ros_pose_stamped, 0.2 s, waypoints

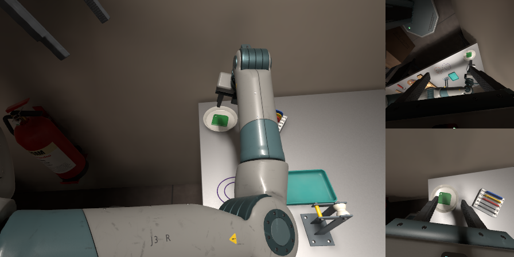R 689 -66 107, 19 37 -91, 63 -75 -18, 73. L 372 51 444, 25 -34 -91, 84 55 2, 128. Camera 304 -429 641, 33 54 -78, 79 -61 -9
right_pose: {position: {x: 0.6894, y: -0.0662, z: 0.1069}, orientation: {x: -0.924, y: -0.317, z: -0.153, w: 0.150}}
right_gripper: {position: 0.0727}
left_pose: {position: {x: 0.3721, y: 0.0514, z: 0.4438}, orientation: {x: 0.466, y: 0.858, z: -0.093, w: 0.197}}
left_gripper: {position: 0.1280}

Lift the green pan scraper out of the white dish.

right_pose: {position: {x: 0.6892, y: -0.0254, z: 0.0634}, orientation: {x: -0.936, y: -0.322, z: -0.128, w: 0.065}}
left_pose: {position: {x: 0.3720, y: 0.0514, z: 0.4439}, orientation: {x: 0.466, y: 0.857, z: -0.093, w: 0.198}}
